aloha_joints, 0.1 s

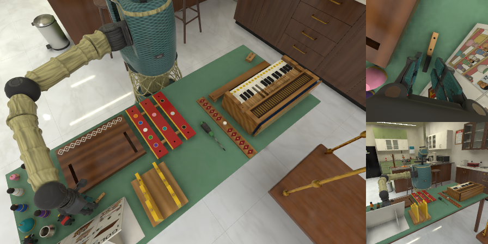R joints 105 60 70 72 101 80 -107, 850 -595 40, 9 5 -99, 88 46 10, 32. Torso joints 455. Base. Camera 1082 -238 890, -45 20 -87, 42 91 -1
[1.825, 1.052, 1.225, 1.261, 1.760, 1.396, -1.869, 0.28, 0.455, 0.000, 0.000, 0.000]

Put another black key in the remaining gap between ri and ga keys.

[1.816, 1.053, 1.222, 1.264, 1.759, 1.383, -1.868, 0.28, 0.455, 0.000, 0.000, 0.000]
